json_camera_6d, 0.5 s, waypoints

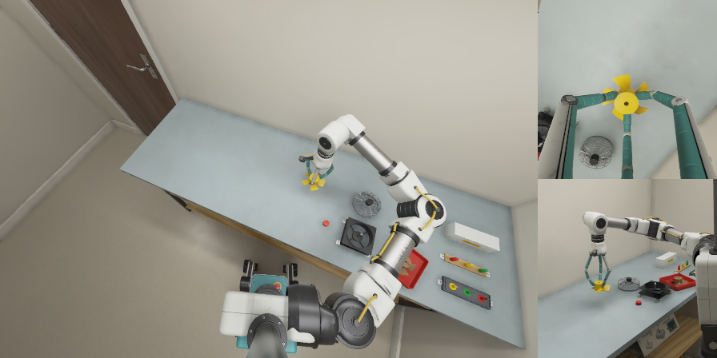R 205 -6 912, 0 45 89, 41 -82 41, 38, tips 0 -26 199, 21 12 199, -23 13 199. Base. Camera 935, 0 -45 -89
{"arm": {"position": [0.205, -0.006, 0.912], "rotation": [-0.910, -0.369, 0.186, 0.414, -0.815, 0.406], "gripper": 0.038, "thumb": [0.000, -0.026, 0.199], "index": [0.021, 0.012, 0.199], "middle": [-0.023, 0.013, 0.199]}, "base": [0.000, 0.000, 0.000]}

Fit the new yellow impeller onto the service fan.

{"arm": {"position": [0.329, 0.134, 0.835], "rotation": [-0.910, -0.369, 0.187, 0.414, -0.813, 0.410], "gripper": 0.023, "thumb": [0.000, -0.017, 0.196], "index": [0.007, 0.005, 0.195], "middle": [-0.009, 0.005, 0.195]}, "base": [0.000, 0.000, 0.000]}
